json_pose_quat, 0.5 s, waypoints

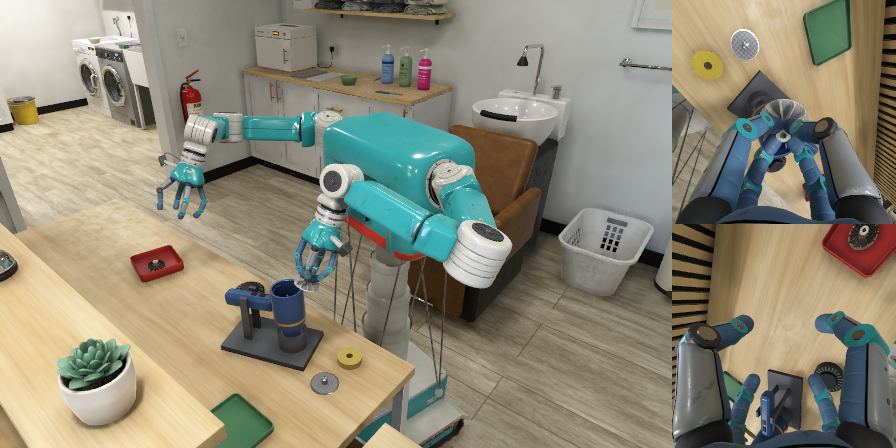R 576 -184 264, 44 8 -89, -88 21 -42, 77, tips 0 -45 123, 46 0 123, 0 46 123, -45 0 123. L 437 247 249, 37 -4 -93, 74 62 27, 8, tips 0 9 122, 10 0 122, 0 -12 122, -11 0 122. Base. Camera 842 961 819, -48 -73 -48, -83 56 -1
{"right": {"position": [0.576, -0.184, 0.264], "rotation": [0.201, -0.619, 0.750, -0.115], "gripper": 0.077, "thumb": [0.000, -0.045, 0.123], "index": [0.046, 0.000, 0.123], "middle": [0.000, 0.046, 0.123], "ring": [-0.045, 0.000, 0.123]}, "left": {"position": [0.437, 0.247, 0.249], "rotation": [0.176, 0.432, 0.882, 0.065], "gripper": 0.008, "thumb": [0.000, 0.009, 0.122], "index": [0.010, 0.000, 0.122], "middle": [0.000, -0.012, 0.122], "ring": [-0.011, 0.000, 0.122]}, "base": [0.000, 0.000, 0.000]}

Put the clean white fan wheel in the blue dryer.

{"right": {"position": [0.576, -0.186, 0.264], "rotation": [0.200, -0.617, 0.752, -0.115], "index": [0.047, 0.000, 0.124], "ring": [-0.046, 0.000, 0.123]}, "left": {"rotation": [0.176, 0.436, 0.880, 0.063], "gripper": 0.000, "thumb": [0.000, -0.018, 0.100], "index": [-0.028, -0.002, 0.086], "middle": [-0.001, 0.027, 0.083], "ring": [0.027, -0.002, 0.085]}, "base": [0.006, -0.009, 0.205]}
